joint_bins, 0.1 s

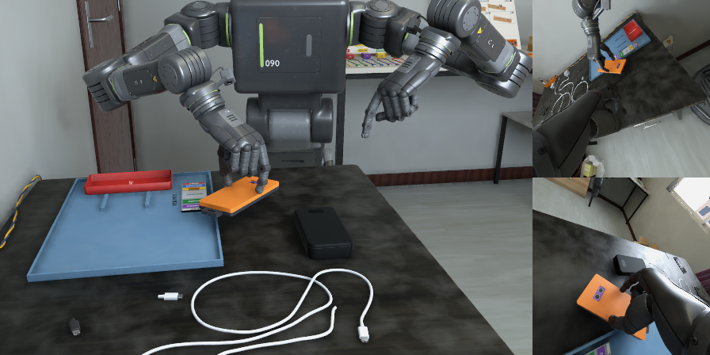R joints 79 31 -62 86 79 -68 -15, 585 -69 810, 0 0 -100, 46 89 0, 33, tips 15 14 124, 15 79 125, 6 45 62, -10 42 56, -22 42 51. L joints 73 52 -43 105 91 -89 -21, 486 216 884, -4 10 -99, -37 92 10, 0, tips 33 -78 94, 29 -110 121, 6 -41 64, -10 -37 59, -22 -37 55. Torso joints 169. Base. Camera 1502 31 1161, -94 -6 -35, -6 100 -1

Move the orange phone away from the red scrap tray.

127 124 128 131 132 125 120 48 128 128 128 128 128 128 128 128 128 128 128 128 128 128 128 128 128 128 128 128 128 128 0 128 128 128 128 128 128 128 128 128 128 128 128 128 128 128 128 128 128 128
